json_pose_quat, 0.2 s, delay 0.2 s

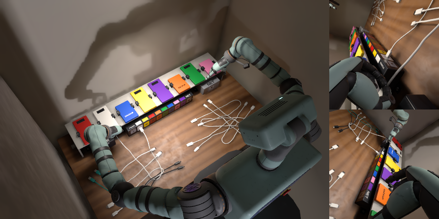R 496 -268 1047, 8 -2 -100, 25 97 0, 61, tips 13 -11 103, 13 89 104, 5 37 62. L 561 276 894, 30 0 -95, 0 100 0, 0, tips 15 -31 90, 16 -43 91, 5 -36 57. Base. Camera -61 446 2074, 44 -32 -84, -56 -83 2
{"right": {"position": [0.496, -0.268, 1.047], "rotation": [0.043, 0.126, 0.991, -0.004], "gripper": 0.061, "thumb": [0.013, -0.011, 0.103], "index": [0.013, 0.089, 0.104], "middle": [0.005, 0.037, 0.062]}, "left": {"position": [0.561, 0.276, 0.894], "rotation": [0.154, 0.002, 0.988, 0.002], "gripper": 0.000, "thumb": [0.015, -0.031, 0.090], "index": [0.016, -0.043, 0.091], "middle": [0.005, -0.036, 0.057]}, "base": [0.000, 0.000, 0.000]}

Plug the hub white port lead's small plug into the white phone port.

{"right": {"position": [0.497, -0.267, 1.047], "rotation": [0.042, 0.126, 0.991, -0.005], "gripper": 0.060, "thumb": [0.013, -0.010, 0.103], "index": [0.014, 0.089, 0.104], "middle": [0.005, 0.037, 0.063]}, "left": {"position": [0.569, 0.277, 0.896], "rotation": [0.155, 0.001, 0.988, 0.002], "thumb": [0.017, -0.046, 0.082], "index": [0.019, -0.030, 0.082], "middle": [0.006, -0.036, 0.053]}}
